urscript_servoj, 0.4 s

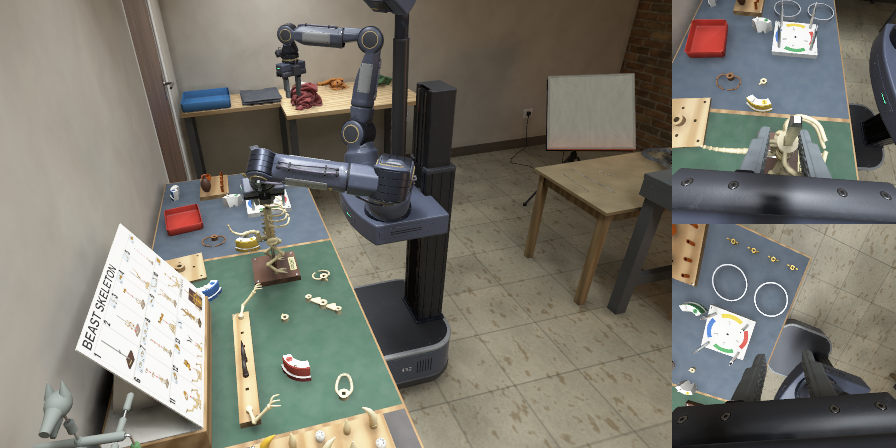R joints 45 -16 25 92 -12 96 41, 281 -368 394, 0 0 -100, -89 -45 0, 40. L joints 62 52 87 82 -32 85 -71, 478 251 257, 0 -66 -75, -100 0 0, 31. Torso joints 487. Base. Camera 522 1422 849, -18 -84 -51, -97 24 -5
servoj([0.7873, -0.2862, 0.4361, 1.6024, -0.2092, 1.6697, 0.7090]) # right
rq_move(161) # right
servoj([1.0860, 0.9050, 1.5253, 1.4334, -0.5516, 1.4896, -1.2351]) # left
rq_move(182) # left
set_torso([0.487])
set_base([0.000, 0.000, 0.0000])

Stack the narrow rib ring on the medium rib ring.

servoj([0.7872, -0.2860, 0.4369, 1.6019, -0.2095, 1.6704, 0.7099]) # right
servoj([1.0913, 0.9227, 1.5086, 1.4475, -0.5683, 1.4718, -1.2453]) # left
rq_move(205) # left
